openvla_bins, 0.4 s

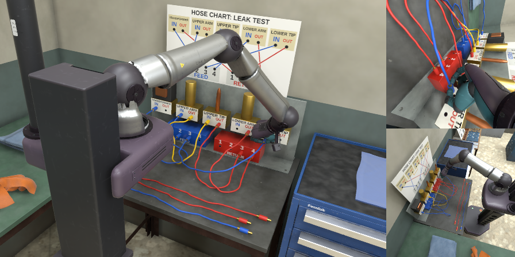R 291 56 1373, 35 44 83, -90 -8 42, 4, tips 17 33 107, 19 59 110, 6 45 62, -10 44 55, -22 42 50. Base. Camera 802, 5 -88 -47

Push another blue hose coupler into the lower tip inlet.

128 128 129 128 128 128 0 128 128 128 128 128 128 128 128 128 128 128 128 128 128 128 128 128 128
